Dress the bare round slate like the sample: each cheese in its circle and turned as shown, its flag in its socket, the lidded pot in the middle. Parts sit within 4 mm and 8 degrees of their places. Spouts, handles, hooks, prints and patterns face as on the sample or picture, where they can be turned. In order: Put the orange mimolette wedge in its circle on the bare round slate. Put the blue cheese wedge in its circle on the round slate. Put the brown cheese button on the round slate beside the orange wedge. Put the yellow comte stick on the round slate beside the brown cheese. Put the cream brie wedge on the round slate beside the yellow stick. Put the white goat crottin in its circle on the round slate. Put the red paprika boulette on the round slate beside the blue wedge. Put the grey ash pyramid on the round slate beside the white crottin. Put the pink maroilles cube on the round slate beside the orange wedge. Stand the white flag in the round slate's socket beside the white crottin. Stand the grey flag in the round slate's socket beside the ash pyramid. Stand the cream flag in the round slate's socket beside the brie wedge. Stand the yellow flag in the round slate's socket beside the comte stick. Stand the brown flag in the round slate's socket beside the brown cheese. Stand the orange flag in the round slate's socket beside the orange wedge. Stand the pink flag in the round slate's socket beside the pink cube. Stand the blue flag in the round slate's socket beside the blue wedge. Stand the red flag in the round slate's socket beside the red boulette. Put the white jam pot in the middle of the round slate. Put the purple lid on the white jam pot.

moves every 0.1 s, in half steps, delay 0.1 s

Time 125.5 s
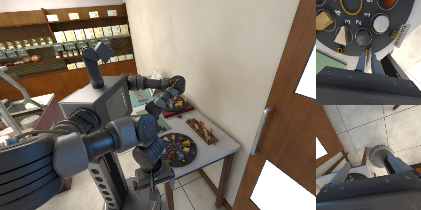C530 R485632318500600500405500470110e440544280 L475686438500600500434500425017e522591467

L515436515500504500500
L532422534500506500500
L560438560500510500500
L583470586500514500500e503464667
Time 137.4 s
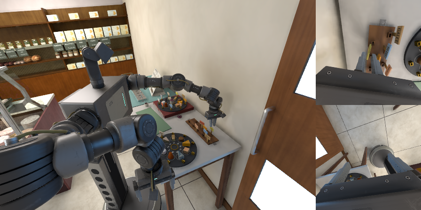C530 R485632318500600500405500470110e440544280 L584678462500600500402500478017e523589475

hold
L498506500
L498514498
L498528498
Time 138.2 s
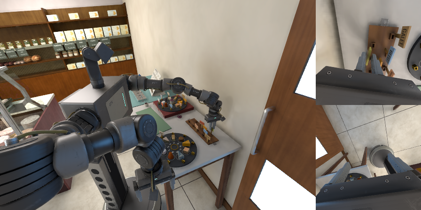C530 R485632318500600500405500470110e440544280 L584685462500600500402500478017e523595473

hold
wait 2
L500500500500500500493
hold
hold
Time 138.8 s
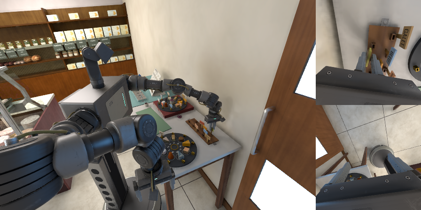C530 R485632318500600500405500470110e440544280 L584686462500600500402500478017e522596473

L500498500500500500496
hold
L500500500500500500497
L500500500
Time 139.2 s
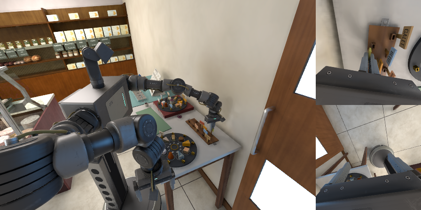C530 R485632318500600500405500470110e440544280 L584686462500600500402500478004e522596473

hold
L500498500500500500504
hold
hold
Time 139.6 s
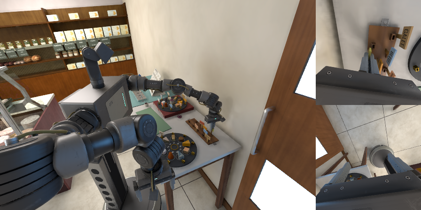C530 R485632318500600500405500470110e440544280 L584686462500600500402500478004e522596473

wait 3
L500484500e500492500
L498462502
L496426502500498500500
L484402501500494502500
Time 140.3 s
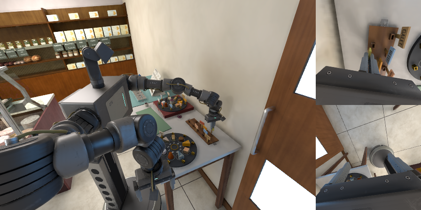C530 R485632318500600500405500470110e440544280 L584683462500600500402500478004e523594473

L458408503500488502500
L429430505500486502500
L405454508500482500500
L383474508500476500500
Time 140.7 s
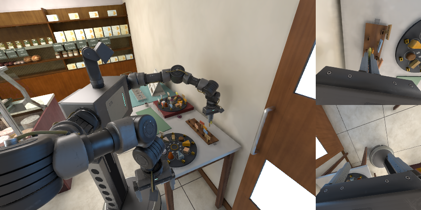C530 R485632318500600500405500470110e440544280 L577667462500600500404500471004e523576488

L363492509500468502500
L355500508500462502500
L353502508500460502500e479502579
L355502506500460502500e480492559
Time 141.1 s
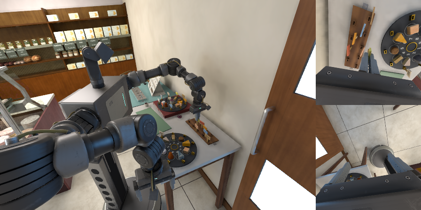C530 R485632319500600500405500470110e440544280 L553663464501600500412501453004e520571510

L355504508500462504500e481478543
L353508508500466504500e486484529
L367526507500472504500
L399562507500478502500
